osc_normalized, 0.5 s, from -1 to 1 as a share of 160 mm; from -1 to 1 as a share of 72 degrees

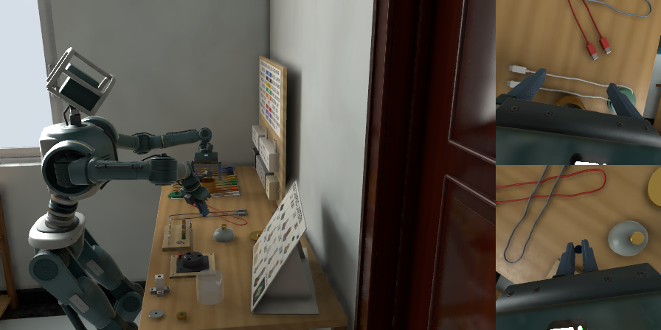R 472 22 84, 32 30 -90, 69 -73 0, 14. L 498 407 93, -1 -45 -89, -100 3 0, 109. Base. Camera 440 -1783 805, 11 95 -29, 99 -12 -1

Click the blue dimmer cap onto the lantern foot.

[-0.241, -0.665, 0.169, 0.001, -0.002, -0.054, 0.86, 0.008, 0.433, -0.015, -0.086, -0.012, 0.223, -0.99, 0.000, 0.000, 0.000]
